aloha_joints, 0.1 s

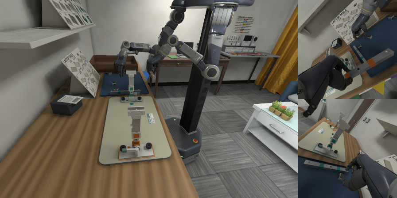R joints 24 29 -26 69 53 -68 -59, 571 -131 922, 10 16 -98, 58 79 19, 15, tips 15 26 124, 16 68 126, 6 44 74, -10 40 66, -22 40 60. L joints 42 12 -76 116 -3 -84 23, 413 51 985, 0 -1 -100, -97 23 -1, 5, tips 15 -32 124, 16 -60 125, 6 -44 63, -10 -41 56, -22 -41 51. Torso joints 709. Base. Camera 827 831 1298, -40 -77 -51, -90 43 5
[0.728, 0.201, -1.322, 2.016, -0.050, -1.458, 0.409, 0.05, 0.015, -0.032, 0.124, 0.016, -0.060, 0.125, 0.006, -0.044, 0.063, -0.010, -0.041, 0.056, -0.022, -0.041, 0.051, 0.411, 0.508, -0.453, 1.197, 0.923, -1.180, -1.036, 0.16, 0.015, 0.026, 0.124, 0.016, 0.068, 0.126, 0.006, 0.044, 0.074, -0.010, 0.040, 0.066, -0.022, 0.040, 0.060, 0.709, 0.000, 0.000, 0.000]

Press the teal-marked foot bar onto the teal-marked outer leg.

[0.765, 0.216, -1.308, 2.051, -0.010, -1.493, 0.367, 0.00, 0.019, -0.063, 0.110, 0.022, -0.029, 0.110, 0.006, -0.044, 0.063, -0.011, -0.042, 0.056, -0.022, -0.042, 0.051, 0.328, 0.544, -0.518, 1.129, 0.871, -1.081, -1.177, 0.16, 0.015, 0.026, 0.124, 0.015, 0.068, 0.126, 0.006, 0.043, 0.074, -0.010, 0.040, 0.066, -0.021, 0.040, 0.060, 0.709, 0.000, 0.000, 0.000]
